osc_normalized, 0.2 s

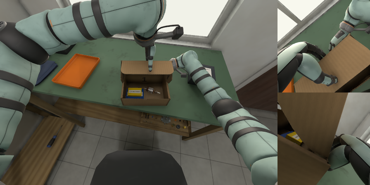R 576 -80 806, -20 50 -84, 17 86 48, 13, tips 13 27 104, 18 52 106, 3 52 105. L 497 -44 980, -27 -10 -96, -96 3 26, 56, tips 13 -5 104, 18 -73 105, 4 -73 105. Base. Head 0 45. Camera 193 -1 1262, 52 0 -85, 0 -100 0

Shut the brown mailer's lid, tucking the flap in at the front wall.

[-0.002, 0.001, 0.002, 0.000, 0.000, 0.000, 0.68, 0.000, 0.000, 0.000, 0.000, 0.000, 0.000, 0.000, 0.000, 0.000, -0.095, -0.003, -0.074, 0.000, -0.227, 0.021, -0.38, 0.000, 0.000, 0.000, 0.000, 0.000, 0.000, 0.000, 0.000, 0.000, 0.000, 0.000, 0.000, 0.000, 0.000]
